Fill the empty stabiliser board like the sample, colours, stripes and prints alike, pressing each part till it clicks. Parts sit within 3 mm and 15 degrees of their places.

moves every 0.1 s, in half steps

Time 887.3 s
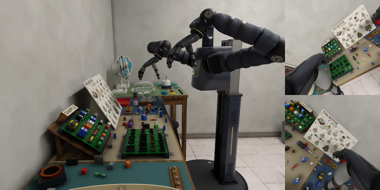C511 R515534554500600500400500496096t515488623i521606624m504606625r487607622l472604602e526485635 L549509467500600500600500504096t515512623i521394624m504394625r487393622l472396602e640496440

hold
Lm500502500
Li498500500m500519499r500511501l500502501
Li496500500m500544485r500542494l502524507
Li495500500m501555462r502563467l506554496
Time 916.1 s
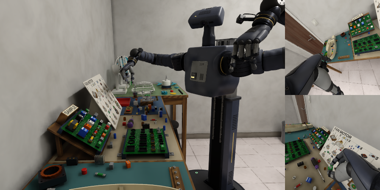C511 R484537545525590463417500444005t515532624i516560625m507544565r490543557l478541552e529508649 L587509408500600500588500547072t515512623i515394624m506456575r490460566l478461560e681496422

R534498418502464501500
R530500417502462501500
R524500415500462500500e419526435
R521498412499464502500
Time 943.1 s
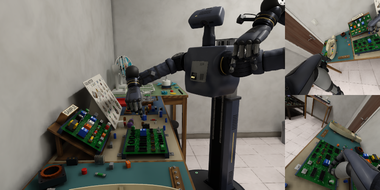C511 R500566466518598499491501400000t515540625i517552626m506543575r490540566l479539560e491542567 L587509407500600500588500547072t515512623i515394624m506456575r490460566l478461560e681496422

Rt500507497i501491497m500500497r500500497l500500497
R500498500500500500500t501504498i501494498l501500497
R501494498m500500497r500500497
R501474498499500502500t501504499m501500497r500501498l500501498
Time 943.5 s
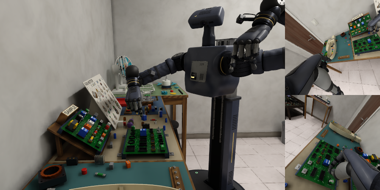C511 R500565466517598499490501400000t515540624i517551625m506544571r490540563l479539557e491542567 L587509408500600500588500547072t515512623i515394624m506456575r490460566l478461560e681496422

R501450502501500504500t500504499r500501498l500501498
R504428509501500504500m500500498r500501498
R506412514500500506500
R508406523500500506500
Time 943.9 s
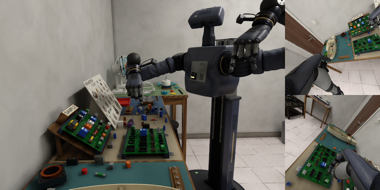C511 R501551468514599499490500400000t515539624i517551625m506544569r490541561l479540555e489534566 L587509408500600500588500547072t515512623i515394624m506456575r490460566l478461560e681496422

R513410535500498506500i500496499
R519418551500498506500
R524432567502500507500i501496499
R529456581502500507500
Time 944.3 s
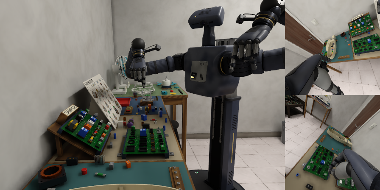C511 R505531481507600499491500400000t515539624i517551625m506544569r490541561l479540555e486525571 L587509408500600500588500547072t515512623i515394624m506456575r490460566l478461560e681496422

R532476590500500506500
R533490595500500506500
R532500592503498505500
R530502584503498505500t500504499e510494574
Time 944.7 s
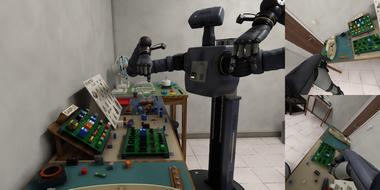C511 R512529502502600499491500400000t515539624i517551625m506544569r490541561l479540555e487524587 L587509408500600500588500547072t515512623i515394624m506456575r490460566l478461560e681496422

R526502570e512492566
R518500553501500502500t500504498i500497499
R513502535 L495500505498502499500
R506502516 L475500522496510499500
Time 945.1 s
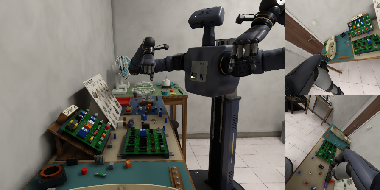C511 R516530512500600500491500400000t515539624i517550625m506544569r490541561l479540555e489523599 L586509409500600499589500545072t515512623i515394624m506456575r490460566l478461560e680496422

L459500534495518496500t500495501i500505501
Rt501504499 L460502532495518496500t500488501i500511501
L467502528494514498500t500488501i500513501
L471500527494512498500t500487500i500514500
